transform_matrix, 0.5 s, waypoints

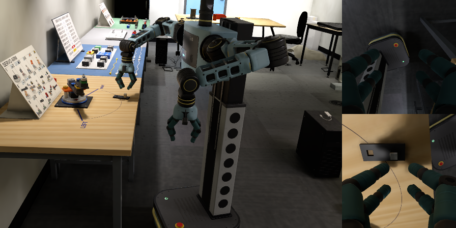R 342 -331 79, 5 7 -100, -87 49 0, 25, tips 19 -21 131, 19 21 131, -19 21 131, -19 -21 131. L 278 443 135, -5 -17 -98, 94 -34 1, 54, tips 19 35 131, 19 -35 131, -19 -35 131, -19 35 131. Base. Camera 689 1515 674, -30 -88 -37, -95 30 6
right matrix: -0.490 -0.871 0.045 0.342 -0.868 0.492 0.070 -0.331 -0.083 -0.005 -0.997 0.079; gripper: 0.025; thumb: 0.019 -0.021 0.131; index: 0.019 0.021 0.131; middle: -0.019 0.021 0.131; ring: -0.019 -0.021 0.131
left matrix: 0.341 0.939 -0.053 0.278 0.923 -0.345 -0.172 0.443 -0.180 0.010 -0.984 0.135; gripper: 0.054; thumb: 0.019 0.035 0.131; index: 0.019 -0.035 0.131; middle: -0.019 -0.035 0.131; ring: -0.019 0.035 0.131
base: 0.000 0.000 0.000

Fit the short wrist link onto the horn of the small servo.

right matrix: -0.491 -0.870 0.040 0.347 -0.867 0.492 0.075 -0.335 -0.085 0.002 -0.996 0.075; gripper: 0.026; thumb: 0.019 -0.020 0.131
left matrix: 0.341 0.938 -0.059 0.283 0.922 -0.346 -0.172 0.439 -0.182 0.004 -0.983 0.135
